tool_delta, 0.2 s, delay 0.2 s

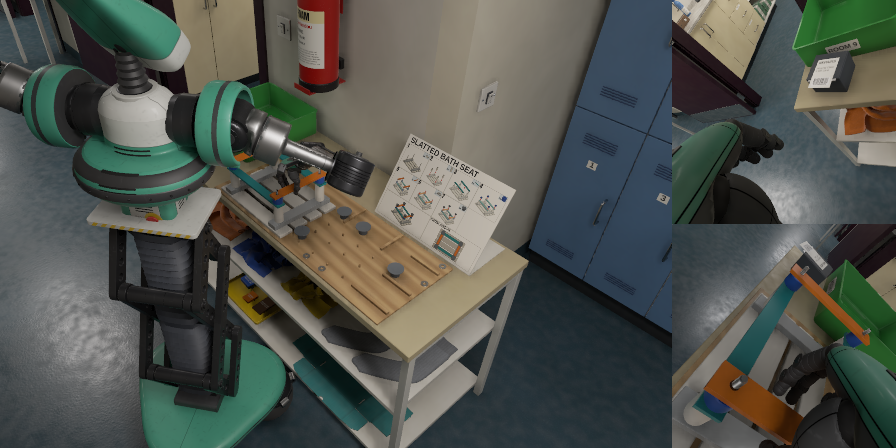R -133 1066 1440, 3 100 5, -67 -2 74, 41, tips 15 19 124, 24 75 125, 6 75 125, -10 40 62, -22 40 56. L -754 889 1510, 0 100 -1, -17 0 -99, 96, tips 15 12 123, 21 -106 124, 4 -106 125, -13 -107 122, -28 -104 102. Base. Camera 1220, 1 65 76, 100 -2 0

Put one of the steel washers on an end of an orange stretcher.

R500500492500500500501t500500500i500500500m500500500r500500503l500501501 L500500500 B500500500
